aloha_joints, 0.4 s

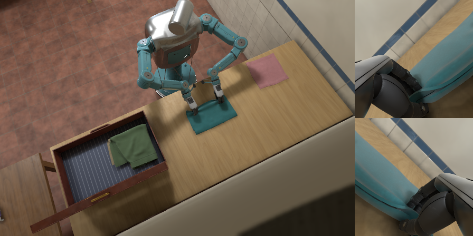R joints 122 24 -127 110 -150 64 -66, 630 -101 23, 34 0 -94, 94 0 34, 20, tips 16 26 125, 21 61 126, 4 61 126. L joints 100 33 -99 110 23 -74 92, 631 101 23, 34 -1 -94, -94 0 -34, 21, tips 15 -24 125, 21 -59 126, 4 -61 125. Torso joints 161. Base. Camera 1153 -423 1602, -32 11 -94, 43 90 -4
[1.740, 0.571, -1.733, 1.914, 0.398, -1.297, 1.609, 0.22, 0.015, -0.024, 0.125, 0.021, -0.059, 0.126, 0.004, -0.061, 0.125, 2.132, 0.419, -2.218, 1.916, -2.621, 1.122, -1.145, 0.21, 0.016, 0.026, 0.125, 0.021, 0.061, 0.126, 0.004, 0.061, 0.126, 0.161, 0.000, 0.000, 0.000]

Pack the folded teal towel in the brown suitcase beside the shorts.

[1.764, 0.567, -1.758, 1.907, 0.394, -1.287, 1.625, 0.06, 0.015, -0.025, 0.125, 0.021, -0.057, 0.125, 0.004, -0.051, 0.125, 2.146, 0.411, -2.231, 1.910, -2.633, 1.121, -1.130, 0.03, 0.015, 0.029, 0.124, 0.021, 0.051, 0.125, 0.004, 0.052, 0.125, 0.157, 0.000, 0.000, 0.000]
